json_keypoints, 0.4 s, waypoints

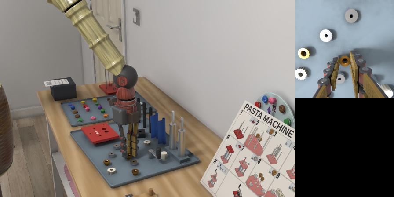R 469 -480 35, 1 0 -100, 99 13 1, 22. Base. Camera -209 -1566 745, 54 76 -37, 81 -58 -1
{"arm": {"points": [467.9, -480.1, 155.1, 448.0, -483.1, 35.0, 489.2, -477.8, 35.2]}, "base": [0.0, 0.0, 0.000]}

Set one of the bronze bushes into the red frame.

{"arm": {"points": [474.0, -467.6, 190.1, 456.1, -470.3, 70.0, 493.3, -465.5, 70.2]}, "base": [0.1, 0.0, 0.000]}
